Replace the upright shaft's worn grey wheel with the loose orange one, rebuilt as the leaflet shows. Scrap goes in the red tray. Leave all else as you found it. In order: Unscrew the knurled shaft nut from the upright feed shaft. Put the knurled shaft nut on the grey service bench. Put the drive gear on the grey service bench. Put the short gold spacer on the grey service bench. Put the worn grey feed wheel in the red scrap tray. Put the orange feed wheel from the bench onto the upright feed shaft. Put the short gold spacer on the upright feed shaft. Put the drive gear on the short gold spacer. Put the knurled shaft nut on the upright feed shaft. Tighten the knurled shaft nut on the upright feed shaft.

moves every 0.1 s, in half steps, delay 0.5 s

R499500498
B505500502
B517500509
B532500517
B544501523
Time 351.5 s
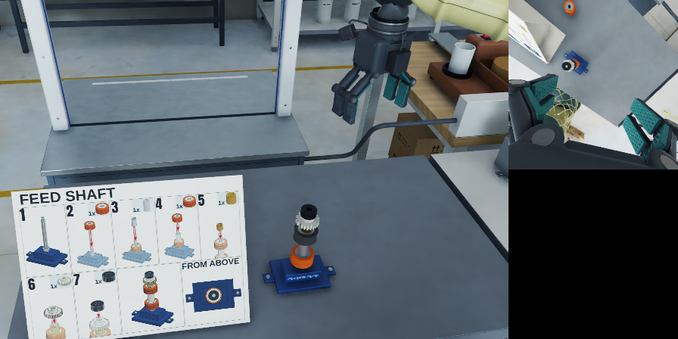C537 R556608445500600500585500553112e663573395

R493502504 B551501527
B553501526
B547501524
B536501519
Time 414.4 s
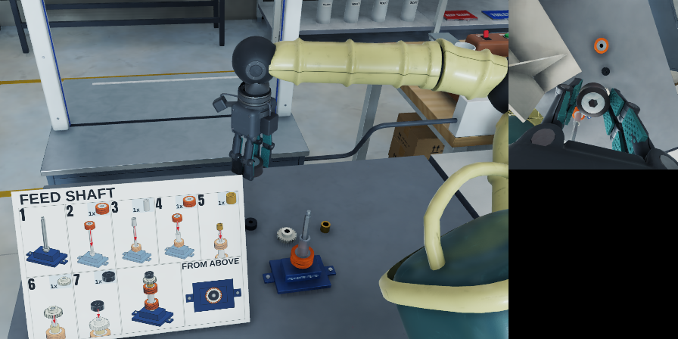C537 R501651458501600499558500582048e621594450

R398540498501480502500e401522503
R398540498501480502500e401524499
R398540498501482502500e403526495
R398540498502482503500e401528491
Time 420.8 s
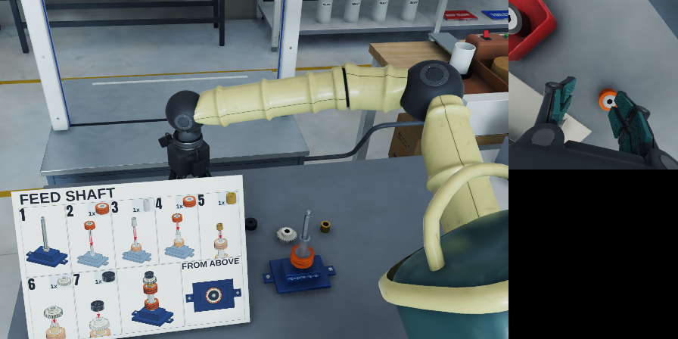C537 R473686471500600501585500552068e590602456

R501516497500500500500
hold
hold
R502514499
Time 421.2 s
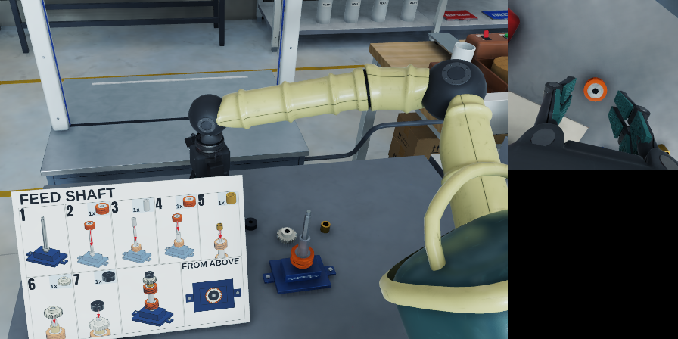C537 R481690473500600500592500539068e596602456

R503528498e503516508
R503538498
R503538501
R500532500
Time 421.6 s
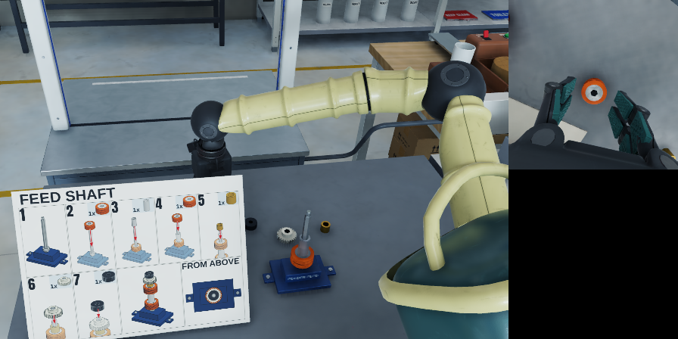C537 R482693473500600500592500539068e597603457

R499526498
R499516498
hold
hold
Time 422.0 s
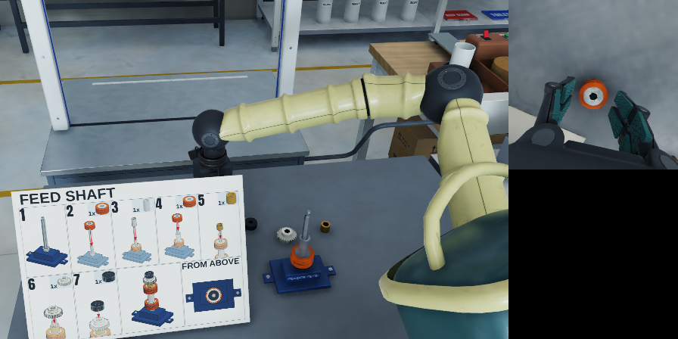C537 R482699473500600500592500539068e597605458

hold
hold
R500500500500500500470
hold
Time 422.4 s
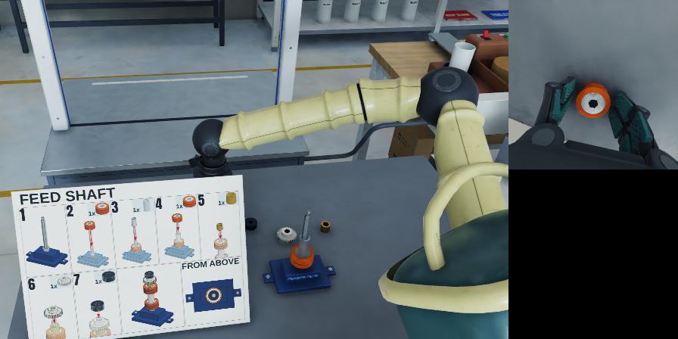C537 R482704473500600500592500539068e595607459

hold
hold
hold
hold
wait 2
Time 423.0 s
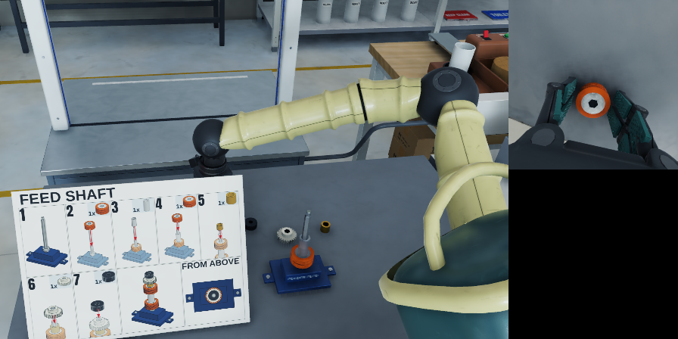C537 R482704473500600500592500539056e596607459

R500482500
R503462498e511490495
R513434491500498500500e528480491
R528416484500496500500e543470486
R549412472500494500500e562466481
R567422463499492498500e578472480
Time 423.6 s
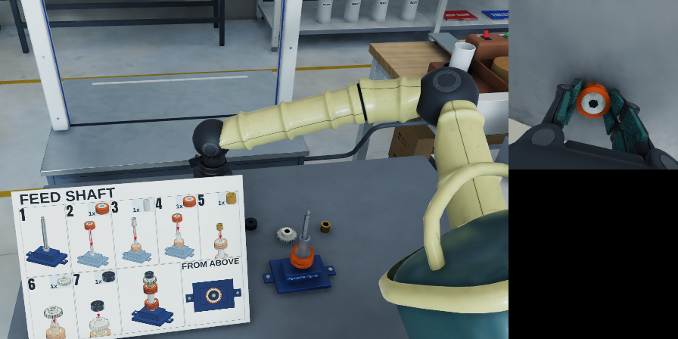C537 R482704473500600500592500539048e596607459

R574428460499490498500e583480481
R577430461499488498500e585486480
R577430461499488498500e584488475
R576430459499488498500e582490475
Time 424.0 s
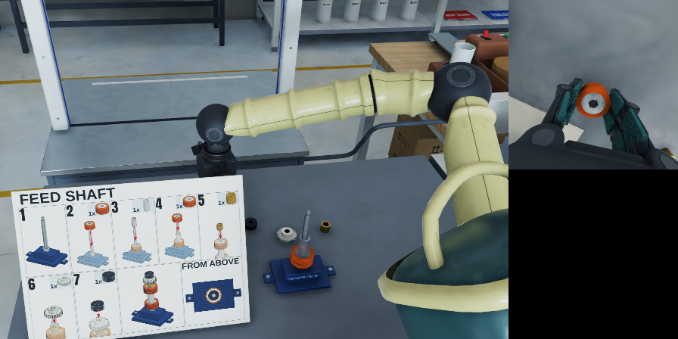C537 R487689470499600500591500540048e605601455

R577432456499490498500e579494474
R576434452499490498500e576498474
R572442442499488498500e572502474
R567448431499488498500e564504474
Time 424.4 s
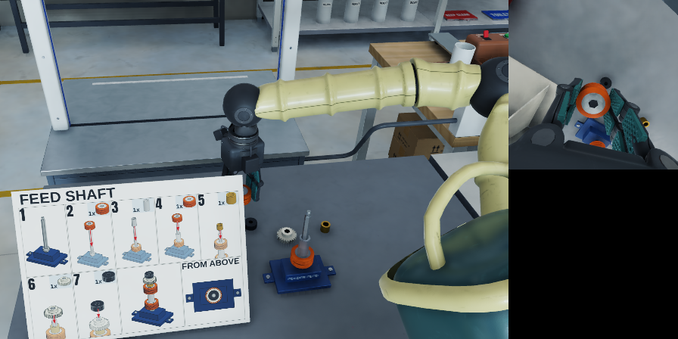C537 R503673462499600501588500548048e624597451

R561462421499488496500e557504477
R550474416498488497500e544502480
R532486433499492498500e529500486
R520494453499496498500
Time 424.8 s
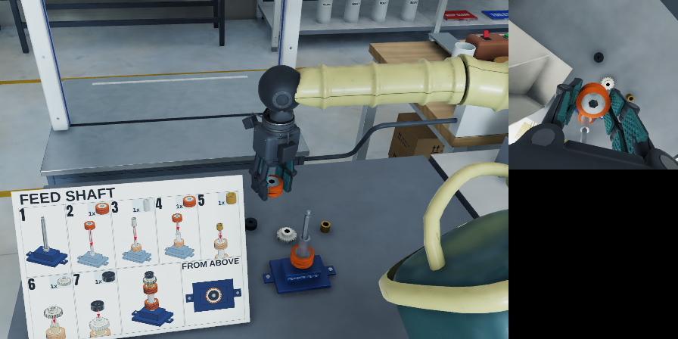C537 R519659452499600501584501554048e642597445

R508500476
R502500492
hold
hold
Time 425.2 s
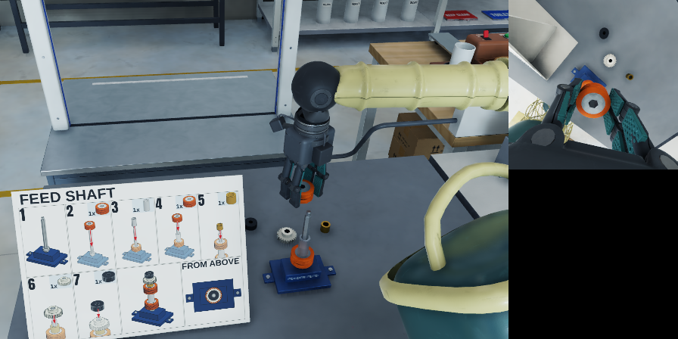C537 R531652438499600501579500561048e651598441

R500510500500498500500
R500524500
R500530500
R499528498
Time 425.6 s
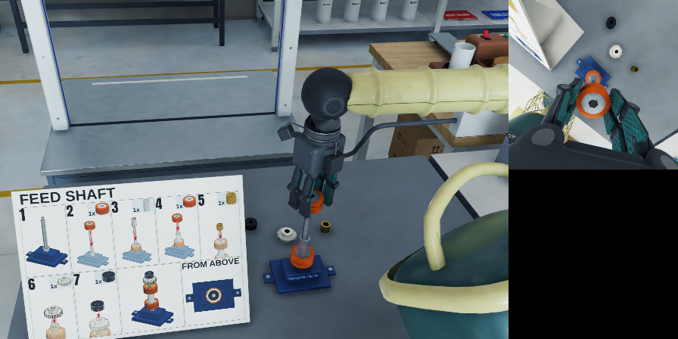C537 R533651432500600500578500562048e653598440

R498524497
R499520498
R500512500
hold
